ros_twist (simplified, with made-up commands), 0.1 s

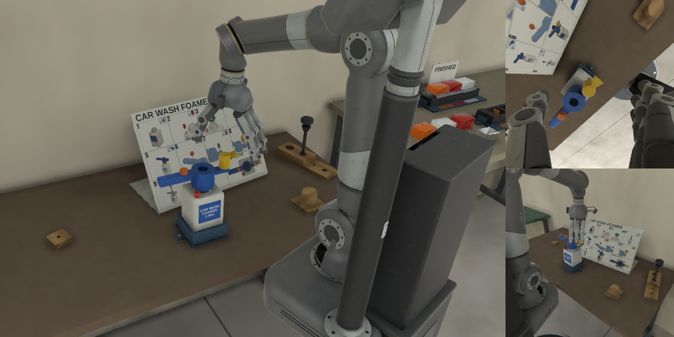R 471 -26 274, 3 3 -100, -93 -36 -4, 150, tips 0 -86 178, 30 93 177, 0 87 179, -30 93 177. Base. Camera -362 815 911, 56 -64 -52, -73 -69 6

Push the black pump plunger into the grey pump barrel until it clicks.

twist: {linear: {x: 0.000, y: 0.000, z: 0.000}, angular: {x: 0.00, y: 0.00, z: 0.00}}
gripper: {position: 0.152}
thumb: {thumb_x: 0.000, thumb_y: 0.000, thumb_z: 0.000}
index: {index_x: 0.000, index_y: 0.000, index_z: 0.000}
middle: {middle_x: 0.000, middle_y: 0.000, middle_z: 0.000}
ring: {ring_x: 0.000, ring_y: 0.000, ring_z: 0.000}
cmd_vel: {linear: {x: 0.000, y: 0.000}, angular: {z: 0.00}}
